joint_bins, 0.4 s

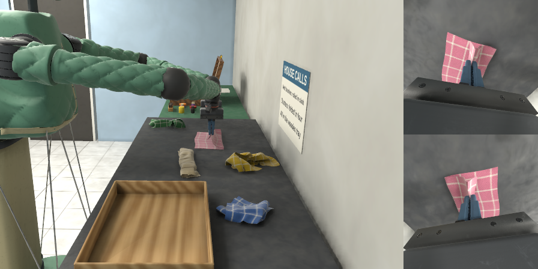R joints 83 2 -100 77 85 -78 -14, 768 250 921, 0 0 -100, -100 -1 0, 2. L joints 70 62 -81 99 79 -82 -53, 769 441 920, 0 0 -100, 100 0 0, 2. Torso joints 758. Base. Camera 720 -1458 1431, 0 96 -29, 100 1 2

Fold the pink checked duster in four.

121 128 125 128 122 132 130 1 120 128 126 128 123 136 129 0 128 128 128 128
